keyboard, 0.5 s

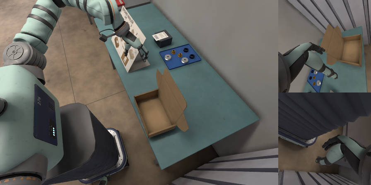R -222 979 -84, 14 96 -26, 2 26 97, 39, tips 13 13 105, 18 65 106, 4 65 106. L -30 447 447, 0 100 0, -94 0 35, 81, tips 13 7 104, 18 -86 105, 3 -86 105. Base. Camera 1589, -2 87 50, 100 3 0

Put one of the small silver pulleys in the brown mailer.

L> a1 w1 x1 B -17 82 -10.6
